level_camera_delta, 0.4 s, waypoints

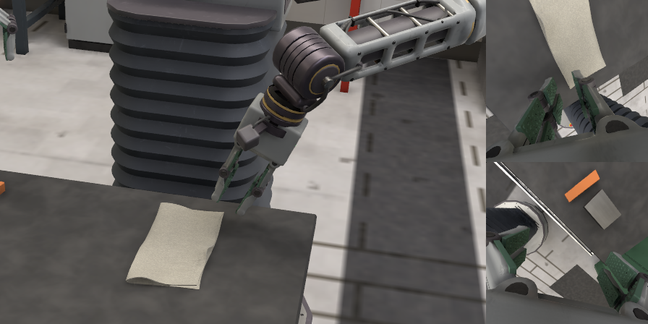R -396 462 1166, 0 100 0, -95 0 -31, 112. L 25 594 1027, -36 93 9, -89 -38 26, 28. Camera 650, 3 47 88, 100 -6 0

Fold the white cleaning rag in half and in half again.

R500500500500500500500 L495481501492532485506
